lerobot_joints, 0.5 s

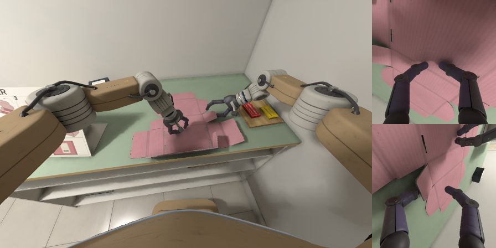R joints 80 16 -90 24 -58 42 28, 566 -156 49, 15 72 -67, 14 66 74, 46, tips 0 -31 146, 0 31 147. L joints 82 3 -91 66 -65 -9 91, 477 8 22, 18 -29 -94, -49 80 -34, 21, tips 0 18 144, 0 -20 146. Torso joints 464. Base. Head -2 51. Camera 99 -3 528, 63 -2 -78, -3 -100 0
{"right_j1.pos": 79.7, "right_j2.pos": 15.9, "right_j3.pos": -89.7, "right_j4.pos": 24.5, "right_j5.pos": -57.9, "right_j6.pos": 41.9, "right_j7.pos": 27.6, "right_grip.pos": 36, "right_thumb_x.pos": 0.0, "right_thumb_y.pos": -31.4, "right_thumb_z.pos": 145.9, "right_index_x.pos": 0.0, "right_index_y.pos": 31.1, "right_index_z.pos": 146.9, "left_j1.pos": 82.5, "left_j2.pos": 2.9, "left_j3.pos": -90.6, "left_j4.pos": 65.8, "left_j5.pos": -64.9, "left_j6.pos": -9.3, "left_j7.pos": 91.0, "left_grip.pos": 16, "left_thumb_x.pos": 0.0, "left_thumb_y.pos": 17.8, "left_thumb_z.pos": 143.9, "left_index_x.pos": 0.0, "left_index_y.pos": -19.6, "left_index_z.pos": 146.5, "t1.pos": 464.4, "forward.pos": 0.0, "left.pos": 0.0, "turn_left.pos": 0.0, "pan.pos": -1.8, "tilt.pos": 50.8}

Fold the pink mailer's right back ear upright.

{"right_j1.pos": 78.7, "right_j2.pos": 15.0, "right_j3.pos": -68.8, "right_j4.pos": 32.6, "right_j5.pos": -68.4, "right_j6.pos": 21.2, "right_j7.pos": 25.4, "right_grip.pos": 36, "right_thumb_x.pos": 0.0, "right_thumb_y.pos": -31.3, "right_thumb_z.pos": 145.9, "right_index_x.pos": 0.0, "right_index_y.pos": 31.7, "right_index_z.pos": 146.8, "left_j1.pos": 80.8, "left_j2.pos": 3.1, "left_j3.pos": -91.4, "left_j4.pos": 65.6, "left_j5.pos": -63.1, "left_j6.pos": -9.8, "left_j7.pos": 90.1, "left_grip.pos": 39, "left_thumb_x.pos": 0.0, "left_thumb_y.pos": 46.0, "left_thumb_z.pos": 149.5, "left_index_x.pos": 0.0, "left_index_y.pos": -19.9, "left_index_z.pos": 146.6, "t1.pos": 463.5, "forward.pos": 0.0, "left.pos": 0.1, "turn_left.pos": 0.0, "pan.pos": -1.8, "tilt.pos": 50.8}
